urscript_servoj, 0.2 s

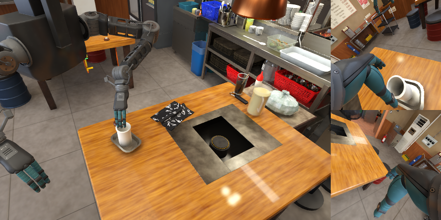R joints -2 145 -37 129 54 1 77, 403 -462 313, 0 0 -100, 100 0 0, 96, tips 15 -12 123, 21 106 124, 4 106 125, -13 107 122. L joints 81 37 -104 122 51 -46 37, 395 -20 194, 1 0 -100, -47 88 -1, 96, tips 15 12 123, 21 -106 124, 4 -106 125, -13 -106 122. Torso joints 369. Base. Camera 930 -582 889, -34 68 -65, 88 47 2
servoj([-0.0288, 2.5341, -0.6377, 2.2569, 0.9419, 0.0183, 1.3494]) # right
rq_move(0) # right
set_thumb([0.015, -0.012, 0.123]) # right
set_index([0.021, 0.106, 0.124]) # right
set_middle([0.004, 0.106, 0.125]) # right
set_ring([-0.013, 0.107, 0.122]) # right
servoj([1.4186, 0.6441, -1.8162, 2.1300, 0.8883, -0.7964, 0.6474]) # left
rq_move(0) # left
set_thumb([0.015, 0.012, 0.123]) # left
set_index([0.021, -0.106, 0.124]) # left
set_middle([0.004, -0.106, 0.125]) # left
set_ring([-0.013, -0.106, 0.122]) # left
set_torso([0.369])
set_base([0.000, 0.000, 0.0000])

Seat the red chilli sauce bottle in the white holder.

servoj([-0.0292, 2.5372, -0.6376, 2.2571, 0.9428, 0.0199, 1.3502]) # right
servoj([1.4893, 0.6558, -1.7832, 2.1678, 0.9865, -0.8340, 0.6323]) # left
set_ring([-0.012, -0.106, 0.122]) # left
set_base([0.000, 0.000, 0.0002])
